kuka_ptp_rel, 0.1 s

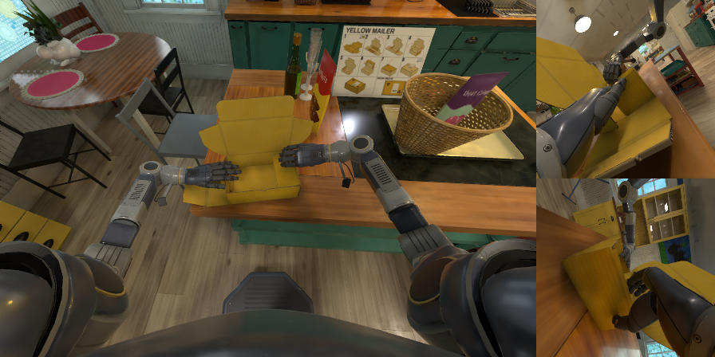R joints 47 42 -67 71 106 -69 -121, 531 -83 70, 47 51 -72, -37 86 36, 52, tips 15 12 124, 20 79 125, 4 80 125, -12 80 122, -28 78 109. L joints 56 38 -66 54 110 -86 -104, 466 171 2, 6 -60 -80, -8 79 -61, 23, tips 57 -104 74, 22 -133 108, 4 -151 106, -18 -145 97, -38 -124 84. Torso joints 639. Base. Head 0 57. Camera 100 0 627, 54 0 -84, 0 -100 0

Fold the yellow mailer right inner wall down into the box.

R: PTP_REL {A1 0.08, A2 -0.31, A3 -0.23, A4 -0.14, A5 -0.77, A6 0.48, A7 -0.21}
R: GRIP(46.9)
R: SET_thumb({thumb_x 0.0, thumb_y 1.1, thumb_z 0.0})
R: SET_middle({middle_x 0.0, middle_y -1.9, middle_z 0.0})
R: SET_ring({ring_x 0.0, ring_y -1.9, ring_z 0.0})
R: SET_little({little_x 0.0, little_y -3.2, little_z 0.1})
L: GRIP(19.9)
